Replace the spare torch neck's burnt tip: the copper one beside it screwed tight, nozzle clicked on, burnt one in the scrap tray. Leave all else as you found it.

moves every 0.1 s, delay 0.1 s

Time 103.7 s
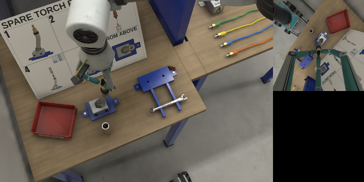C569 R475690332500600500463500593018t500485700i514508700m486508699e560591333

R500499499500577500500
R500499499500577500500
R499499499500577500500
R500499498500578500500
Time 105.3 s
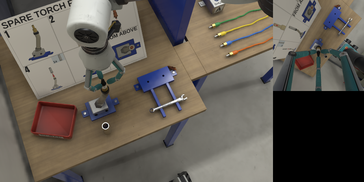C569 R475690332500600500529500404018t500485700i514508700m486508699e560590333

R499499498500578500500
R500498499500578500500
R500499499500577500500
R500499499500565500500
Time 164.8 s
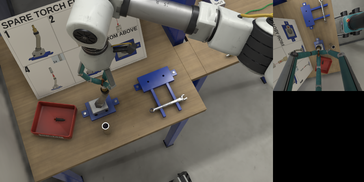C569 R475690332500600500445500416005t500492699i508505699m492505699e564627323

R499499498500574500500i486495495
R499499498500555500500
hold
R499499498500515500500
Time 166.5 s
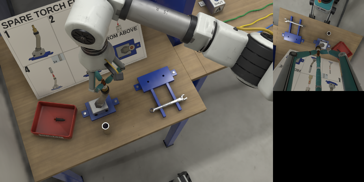C569 R475690332500600500402500480014t500487699i511507699m488507699e563632319

Rm499500500
R500499499500496499500t500499500i501500500
R500499499500477500500i501500500
R499499499501456500500
R499499499501438500500
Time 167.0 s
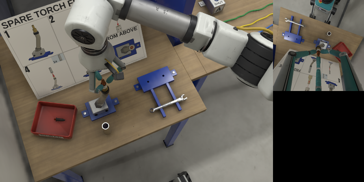C569 R475690332500600500405500470017t500485699i513508699m487507699e563631320

R500499499500428500500
R500499499500424500500
R500499499500423500500e503485509
R500499499500423500500
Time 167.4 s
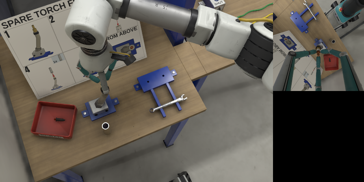C569 R475690332500600500440500420018t500485699i513508699m487507699e564627323

R500499499500423500500
R499499499500423500500
R499499499500423500500
R499499499500423500500
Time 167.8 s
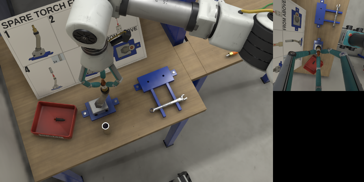C569 R475690332500600500526500403018t500485699i513508699m487507699e564621326

R500498499500422500500
R500499498500422500500
R500499499500422500500e501490504
R500499499500423500500
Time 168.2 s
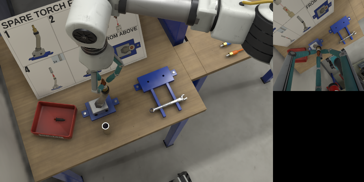C569 R475690332500600500588500452018t500485699i513508699m487507699e564617328

R499499499500423500500
R500499499500423500500
R500499499500423500500
R499498499500423500500
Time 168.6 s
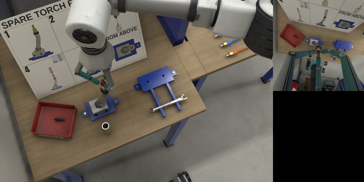C569 R475690332500600500596500530018t500485699i513508699m487507699e564614329

R499499499500422500500
R499499498500422500500
R499499498500422500500
R500499498500423500500
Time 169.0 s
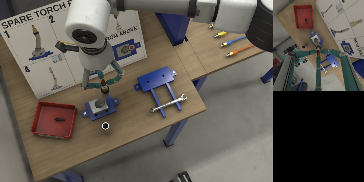C569 R475690332500600500545500589018t500485699i513508699m487507699e564610330

R500499499500423500500
R500499499499423500500e500494502
R500499499500426500500
R499499499500445500500
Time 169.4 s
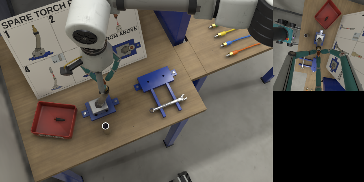C569 R475690332500600500467500594018t500485699i513508699m487507699e564607331

R499498499500467500500
hold
hold
hold
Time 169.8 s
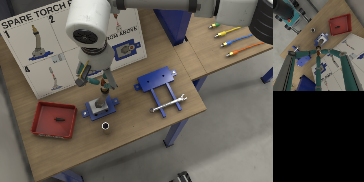C569 R475690332500600500435500576018t500485699i513508699m487507699e564607331

Rt500503500i498498500m502499500
Rt500505500i496497500m504498500
Rt500505500m504498500
Rt500505500i496498500m504498500
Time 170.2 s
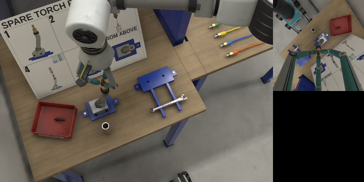C569 R475690332500600500434500575011t500489700i511506699m489506699e564607331

Rt500501500i496498500m504498500
Ri495498500m504498500
Rt500504498i496498498m504497498
Rt500509497i491495496m509495496
Rt500513495i486492493m514492493
hold
R499499498500503500500m513492494
R499499498500522500500t500511496
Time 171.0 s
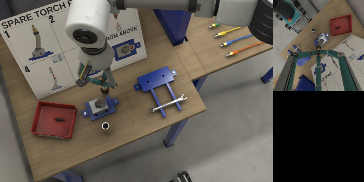C569 R475690332500600500434500575005t500491699i508504699m492505699e564607331

R499499499500544500500
R499499499500562500500
R499499499500572500500
R499499499500575500500e501511497
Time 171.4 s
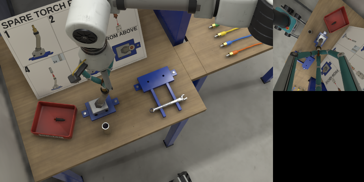C569 R475690332500600500470500596005t500491699i508504699m492505699e564608331

R500499499500577500500
R500499499500577500500
R500499499500578500500
R499499499500578499500
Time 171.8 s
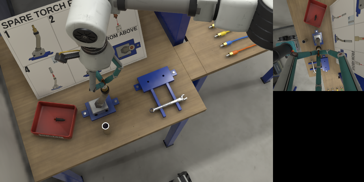C569 R475690332500600499538501592005t500491699i508504699m492505699e564611330

R499499498500578499500
R499499498500577499500e500513495
R500499498501577500500
R500499498501577500500
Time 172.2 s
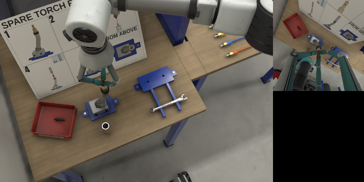C569 R475690332500600499596500527005t500491699i508505699m492505699e564615329

R500499499500578500500m512490494
R500499499500578500500
R500499499500578500500
R499499498500577499500
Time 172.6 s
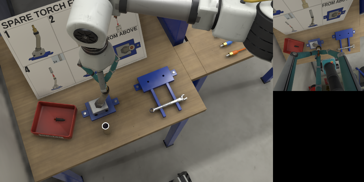C569 R475690332499600499586500449005t500491699i508504699m492504699e565618327

R499499498500577499500
R499499498500577499500e498516492
R499499498500578500500
R500499498500578500500
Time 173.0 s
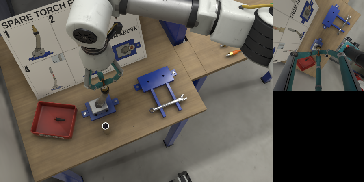C569 R475690332500600500523500403005t500491699i508504699m492504699e564623325

R499499498500578500500
R499499498500577500500
R499499499500577499500
R499499499500577499500
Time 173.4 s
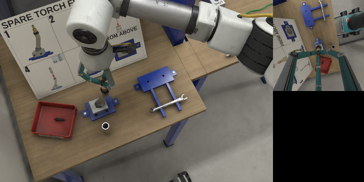C569 R475690332499600500445500416005t500491699i508504699m492504699e564627323

R499499499500574499500e495518488
R500499498501555500500
R500499498501534500500
hold
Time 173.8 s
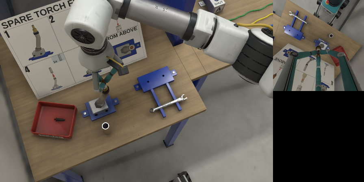C569 R475690332500600500404500472005t500491699i508504699m492504699e563632320

hold
hold
R499499499500500500500
hold
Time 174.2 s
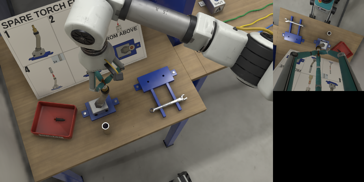C569 R475690332500600500402500480005t500491699i508504699m492504699e563632319

hold
Rt500508498i490493496m510494496
Rt500503499i497498499m503498499
Rt500499500i500501500m499500500
Ri501501500m499501500
Rt500498500i501501500m498501500
Rt500498500i502501500m498501500
Rt500497500i503502500m497502500
hold
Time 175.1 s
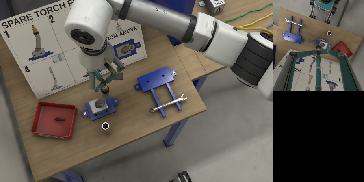C569 R475690332500600500402500480012t500488699i510506699m489506699e562632320

Rt500498500
Ri501501500m499501500
R500499498500496500500t500499500
R500499498500478500500
R500499499500456500500
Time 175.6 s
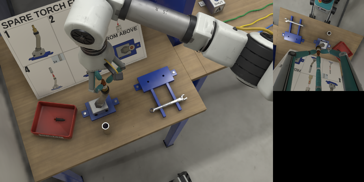C569 R475690332500600500402500478017t500485699i513508700m487508699e563632320

R500499499500438500500
R500499499500428500500
R500499498500424500500
R500499499500423500500
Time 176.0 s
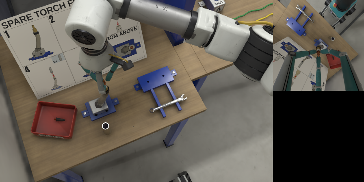C569 R475690332500600500432500426018t500485699i513508700m487508699e564627323

R500499499500423500500
R499499499500423500500
R499499499500423500500
R499499498500423500500
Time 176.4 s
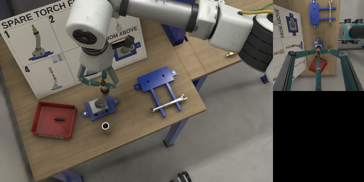C569 R475690332500600500506500400018t500485699i513508700m487508699e564622326

R500499499500423500500e501488505
R500499499500422500500
R500498499500422500500
R500499499500422500500
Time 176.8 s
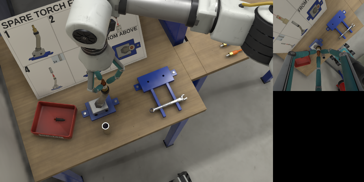C569 R475690332500600500576500435018t500485699i513508700m487508699e564618327

R500499499500423500500
R499499499500423500500
R500499499500423500500
R499499498500423500500
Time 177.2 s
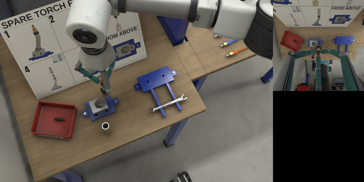C569 R475690332500600500600500510018t500485699i513508700m487508699e564614329

R500499499500423500500
R500499498499422500500e500494502
R499498499500422500500
R499499498500422500500
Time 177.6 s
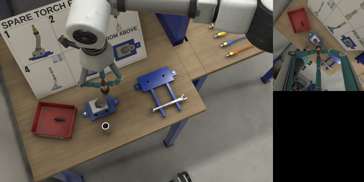C569 R475690332500600500562500579018t500485699i513508700m487508699e564611330

R499499498500423500500
R499499499500423500500
R500499499500423500500
R500499499500426500500
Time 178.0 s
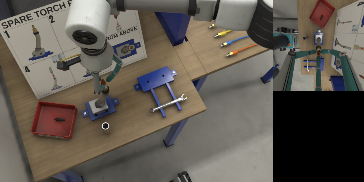C569 R475690332500600500486500599018t500485699i513508700m487508699e564608331

R500499499500445500500
R499499499500467500500
hold
hold
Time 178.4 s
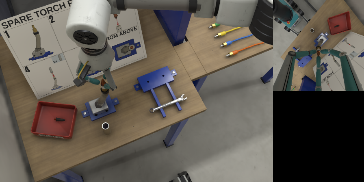C569 R475690332500600500437500578018t500485699i513508700m487508699e564606331

hold
Rt500503500i498498500m502499500
Rt500505500i496497500m504498500
Ri496497500
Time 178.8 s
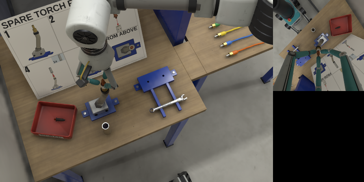C569 R475690332500600500434500575015t500486699i512507700m488507699e564606331

Rt500505500i495498500m504498500
Rt500501500i495498500m504497500
Ri499500500m504497500
Rt500504498i496497498m504498498
Rt500509497i491494496m508495496
R500499498500503500500t500509497i489494496m509495496
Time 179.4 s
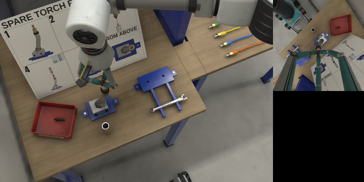C569 R475690332500600500434500575007t500490699i509505700m492505700e564606331

R500499498500522500500
R500499499500544500500
R499499499500562500500i490494495m509494496
R499499499500572500500i489494495
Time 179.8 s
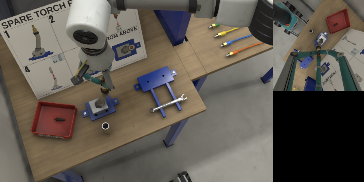C569 R475690332500600500462500592006t500491699i508504700m492505699e564607331

R499499499500575500500e501511497
R499499498500577500500t500509497i488493495m510493495
R500499498500577500500t500510497i487493495m512492495
R500498498500578500500t500511496i486492494m512492494
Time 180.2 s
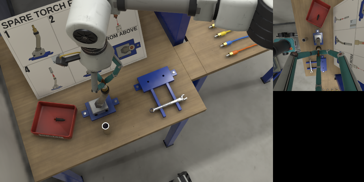C569 R475690332500600499538500592005t500491699i508504699m492505699e564610330

R500498499500578500500
R500499499500578500500m512491494
R499499499500577499500i485492494
R499499499500577499500e500513495
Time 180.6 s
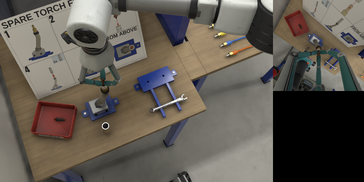C569 R475690332500600499593501536005t500491699i508504699m493505699e565613329

R499499498500577500500
R500499498500578500500
R500498498500578500500
R500499498500578499500
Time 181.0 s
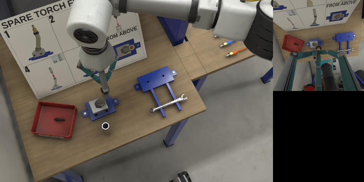C569 R475690332499600499591500458005t500491699i508504699m492505699e565617328

R499498498500577499500
R499499498500577499500e498515493
R499499498500577500500
R499499499501578500500
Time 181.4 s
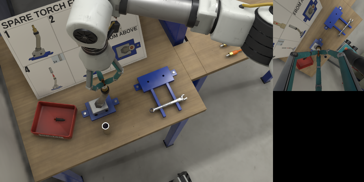C569 R475690332500600499533500405005t500491699i508504699m493505699e565621326

R500499498501578500500
R499499498500578500500
R499499499500577500500
R499499499500577500500
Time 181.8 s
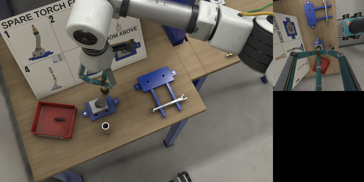C569 R475690332499600500463500407005t500491699i508504699m492505699e564625324

R499499499500577499500e495518488
R500498499500574500500
R500499499500555500500
R500498499500534500500
